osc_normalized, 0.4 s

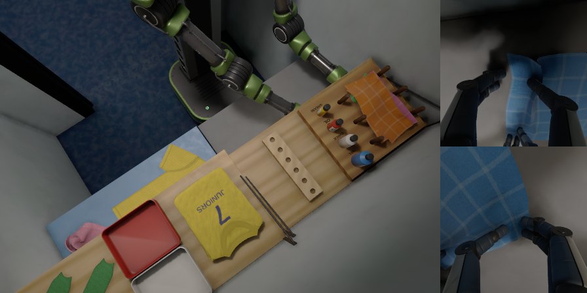R 663 126 -4, -1 -2 -100, -52 -85 2, 20, tips 0 -17 142, 12 20 145, -12 20 145. L 672 283 -3, 1 0 -100, 98 -20 1, 40, tips 0 31 146, 12 -21 147, -12 -31 147. Base. Camera 700 -405 1376, -16 10 -98, 57 82 0

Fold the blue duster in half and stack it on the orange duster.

[0.004, 0.001, 0.000, 0.000, 0.000, 0.000, 0.72, 0.000, -0.047, 0.040, 0.000, 0.050, 0.027, 0.000, 0.075, 0.027, 0.000, 0.000, 0.000, 0.000, 0.000, 0.000, 0.60, 0.000, 0.000, 0.000, 0.000, 0.011, -0.003, 0.000, 0.000, 0.000, 0.000, 0.000, 0.000]
